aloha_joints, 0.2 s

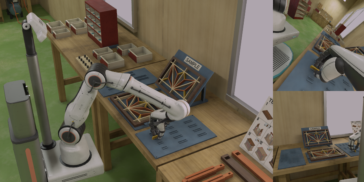R joints 29 20 99 -2 109 -170, 491 -107 25, -1 10 -99, -11 99 10, 11, tips 21 50 177, 33 83 178, 9 83 178, -14 57 94, -30 55 84. Torso joints 329. Base. Camera -160 -1535 1233, 30 80 -51, 93 -36 -2
[0.511, 0.344, 1.720, -0.028, 1.910, -2.961, 0.08, 0.021, 0.050, 0.177, 0.033, 0.083, 0.178, 0.009, 0.083, 0.178, -0.014, 0.057, 0.094, -0.030, 0.055, 0.084, 0.329, 0.000, 0.000, 0.000]

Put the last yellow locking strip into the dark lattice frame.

[0.511, 0.343, 1.725, -0.023, 1.902, -2.960, 0.09, 0.021, 0.050, 0.177, 0.033, 0.083, 0.178, 0.010, 0.084, 0.178, -0.014, 0.057, 0.094, -0.030, 0.055, 0.084, 0.329, 0.000, 0.000, 0.000]
